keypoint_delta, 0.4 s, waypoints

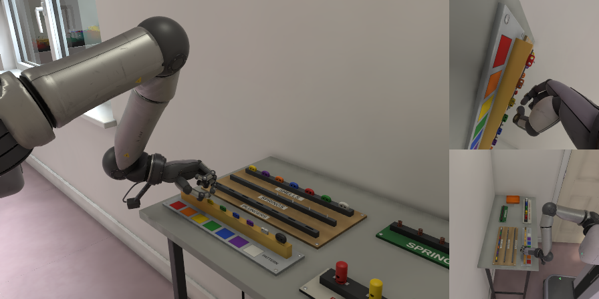R -45 434 823, 76 48 -44, 54 -10 84, 0, tips 15 31 91, 15 48 92, 6 36 62, -8 34 55. Base. Camera 1265, -2 38 93, 100 5 0

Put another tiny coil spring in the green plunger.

R573475526464527484470527479t500500500m500500500r500500501 B500500500
